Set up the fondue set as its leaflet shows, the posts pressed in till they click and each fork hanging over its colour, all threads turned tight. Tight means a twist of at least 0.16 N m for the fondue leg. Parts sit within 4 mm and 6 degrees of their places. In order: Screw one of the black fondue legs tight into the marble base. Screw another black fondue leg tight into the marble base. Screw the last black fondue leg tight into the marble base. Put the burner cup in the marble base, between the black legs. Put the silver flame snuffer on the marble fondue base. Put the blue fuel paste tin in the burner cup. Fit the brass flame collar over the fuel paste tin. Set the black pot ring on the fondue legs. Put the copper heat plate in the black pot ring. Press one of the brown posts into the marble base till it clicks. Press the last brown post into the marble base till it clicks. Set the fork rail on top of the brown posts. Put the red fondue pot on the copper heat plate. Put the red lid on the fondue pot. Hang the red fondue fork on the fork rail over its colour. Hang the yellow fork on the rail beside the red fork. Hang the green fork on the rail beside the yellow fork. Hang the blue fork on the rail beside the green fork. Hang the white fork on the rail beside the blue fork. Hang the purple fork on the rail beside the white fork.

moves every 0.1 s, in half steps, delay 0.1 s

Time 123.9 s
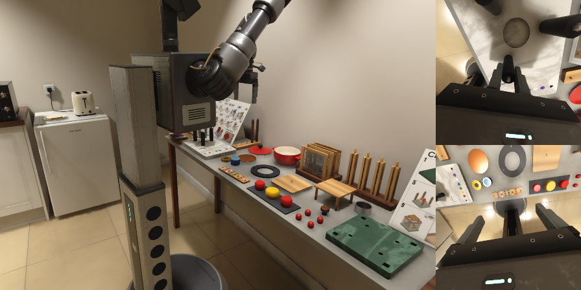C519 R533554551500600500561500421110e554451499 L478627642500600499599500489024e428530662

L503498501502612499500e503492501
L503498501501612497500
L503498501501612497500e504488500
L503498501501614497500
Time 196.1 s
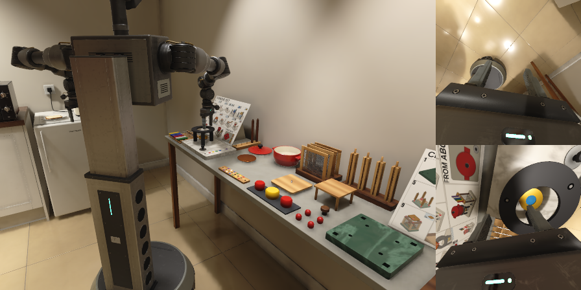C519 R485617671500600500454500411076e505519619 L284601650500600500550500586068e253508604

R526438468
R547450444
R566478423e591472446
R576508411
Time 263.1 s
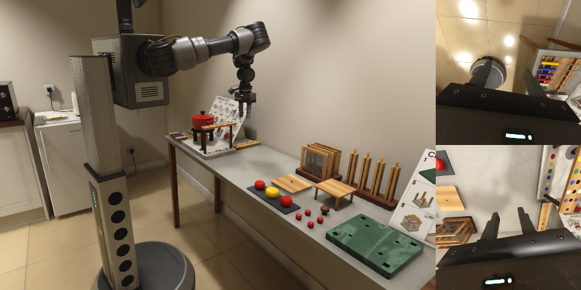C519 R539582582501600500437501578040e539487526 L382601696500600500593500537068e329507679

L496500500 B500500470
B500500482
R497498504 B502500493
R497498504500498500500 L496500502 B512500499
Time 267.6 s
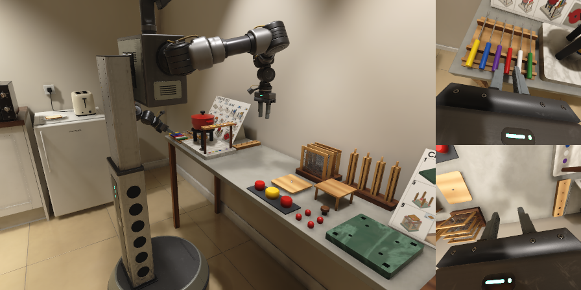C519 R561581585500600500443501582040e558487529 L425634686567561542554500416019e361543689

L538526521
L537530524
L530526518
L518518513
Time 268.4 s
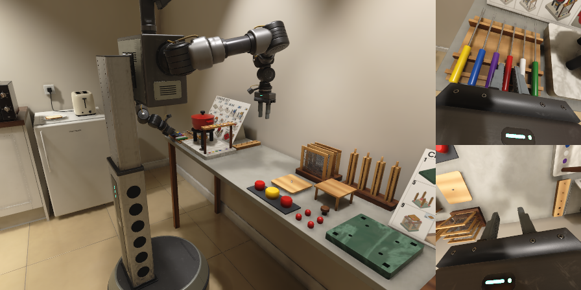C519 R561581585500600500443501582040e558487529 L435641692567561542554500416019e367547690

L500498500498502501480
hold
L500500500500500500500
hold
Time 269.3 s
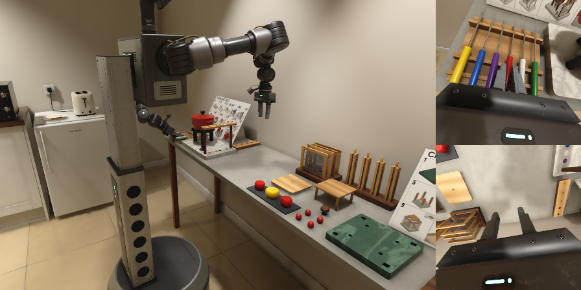C519 R561582585500600500443501582040e558487529 L435639692567562542553500415012e365544691

L510406497496500509500
L519396493491500514500
L526406489489502517500
L529418487488502520500
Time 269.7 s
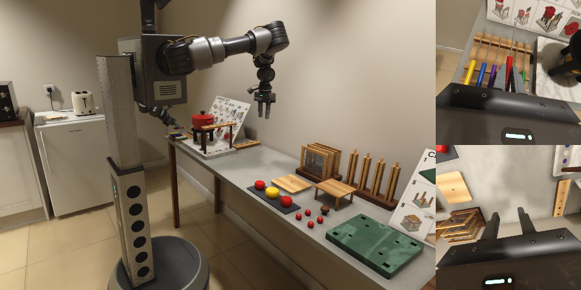C519 R561581585500600500443501582040e558487529 L437620691562568539554500416012e358526694

L531428486488500520500
L532442488487500518500
L532450488489500517500
L532452488489500517500e556476525
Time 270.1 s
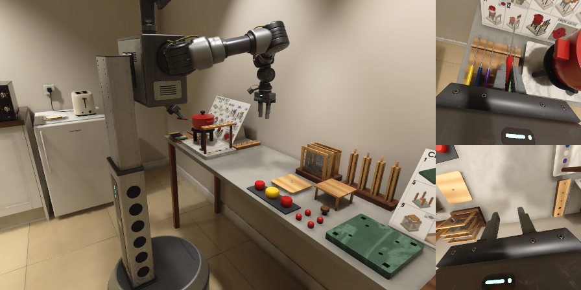C519 R561581585501600500443501582040e558487529 L444605688552579532553500415012e358517695

L540452486490500519500
L550446488489500522500
L554446487488498524500
L569444480485498528500e662442530
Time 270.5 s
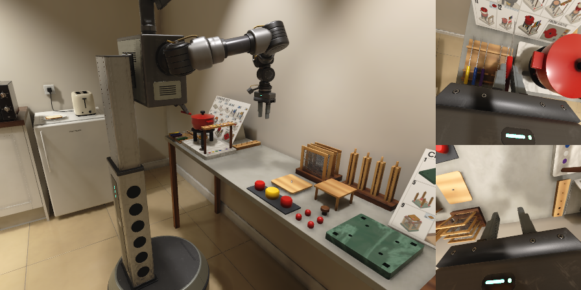C519 R561581585501600500443501582040e558487529 L453595685542587525552499415012e379512703

L583438473483498532500e676420514
L590432465484498533500e675400495
L591430455482498534500e662388474
L584428445481498533500e642396457
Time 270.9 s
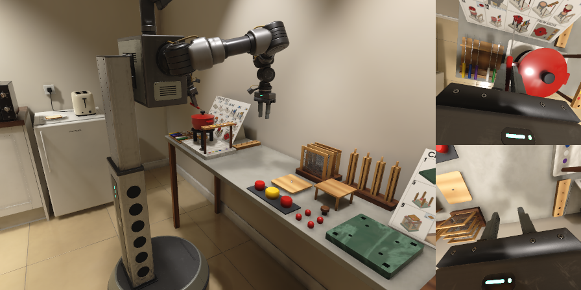C519 R561581585501600500443501582040e558487529 L470581678522597514553500415012e414492702

L573426437481500533500e623404445
L561422427480500531500e608408435
L551420420480500531500e597416427
L539418410480500531500e584422423
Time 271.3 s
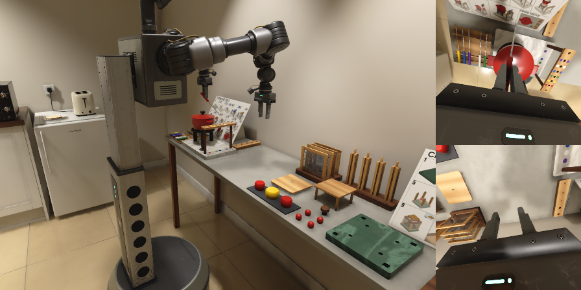C519 R562582585500600500443501582040e558487529 L485566665499600500553500415011e437473689

L526420403481500533500e575430418
L513424399481500533500e563444422
L503424393480500531500e552446423
L494432388480500531500e546460429
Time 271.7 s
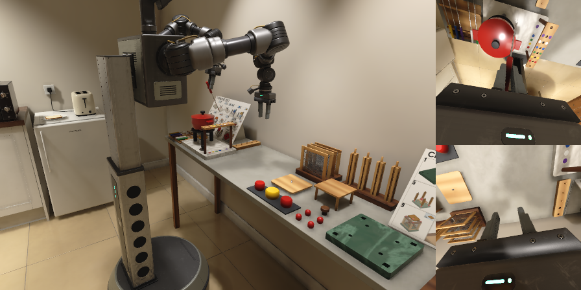C519 R562582585500600500443500582040e558487529 L490549644476596486553501415012e451459672

L490442386480500531500
L489476384480500531500
L490518390482500530500
L492556421485500523500
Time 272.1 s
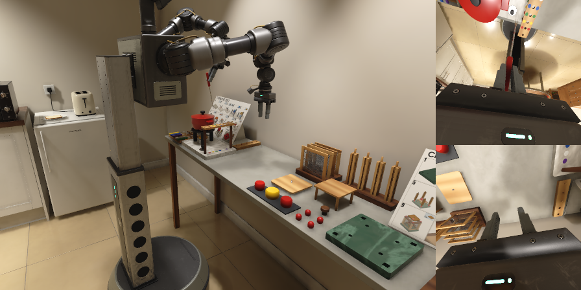C519 R561581585501600500443501582040e558487529 L488540620456586474552501415012e463461661

L497576454489500514500
L497572481493498508500
L495556496
L496530500
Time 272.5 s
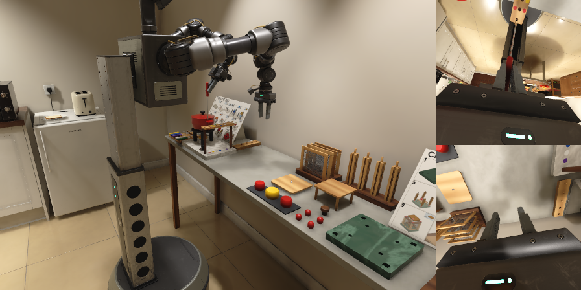C519 R562582585500600500443500582040e558487529 L488554610447579468553501415012e471474661

L497510499
hold
hold
hold
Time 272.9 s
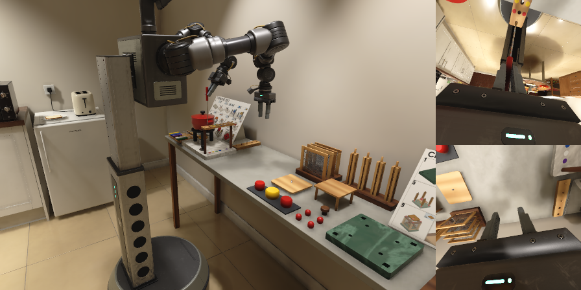C519 R561581585500600500443500582040e558487529 L487557610447579468553501415012e471475661

hold
hold
L499500503
hold
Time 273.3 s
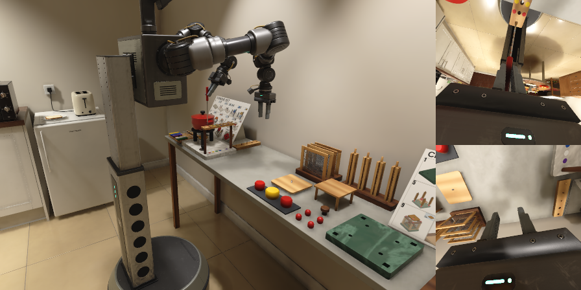C519 R561582585500600500443501582040e558487529 L487557611447579468553501415012e471475661

hold
L507502501502504499500
L514502502502506499500
L511500499502504499500
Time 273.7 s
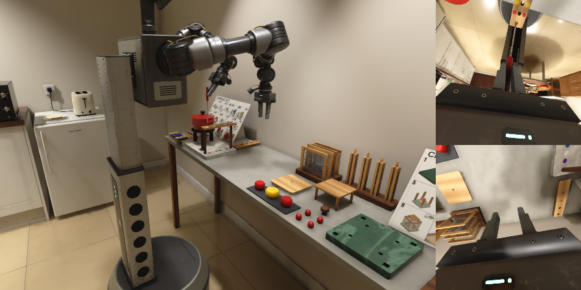C519 R561582585500600500443501582040e558487529 L488557611447579469551501414012e472474659

L504500498
hold
hold
L500506500499502498500
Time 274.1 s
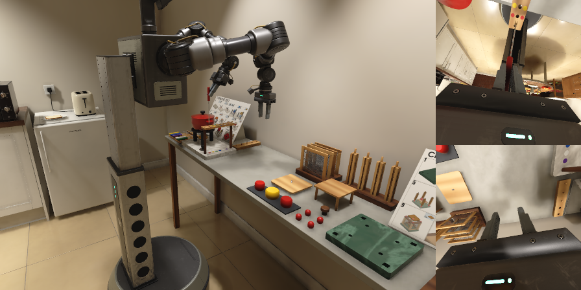C519 R561582585500600500443500582040e558487529 L489557611447580471551502414012e472474658

L501512497501504497500
L500514496
L499514498
L500514500
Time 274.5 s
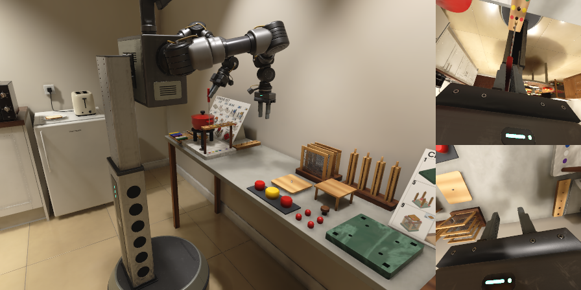C519 R562582585500600500443500582040e558487529 L490559610447580472549501413012e473475658

L498512501
L498508501
hold
hold
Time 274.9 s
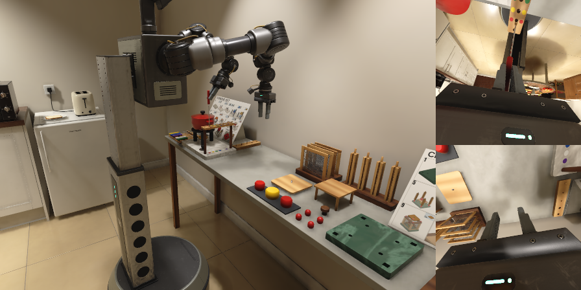C519 R561582585500600500443501582040e558487529 L489562611447580472549501413012e474477658

hold
hold
L500512500
L500526500
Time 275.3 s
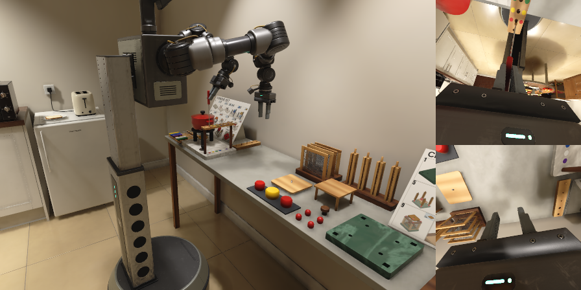C519 R561582585500600500443500582040e558487529 L489562611448580472549501413012e474477658

L500534500
L502540499
L500556500
L500572500
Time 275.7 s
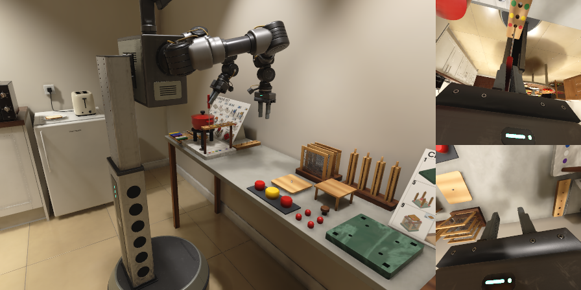C519 R561582585500600500443500582040e558487529 L490570610447580472549501413012e476484658

L501580502e517552493
L503580501e516550492
L503566501e511546492
L500552500e508536494
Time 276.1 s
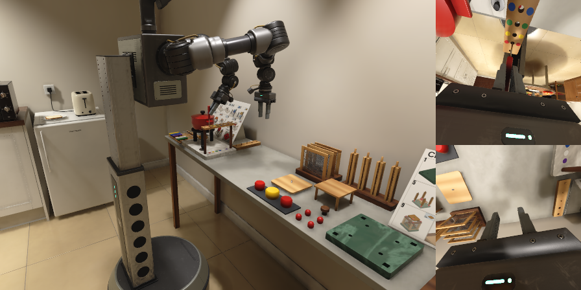C519 R561582585500600500443501582040e558487529 L490587611447580472549501413012e479495656

L500534500
L500524500
hold
hold
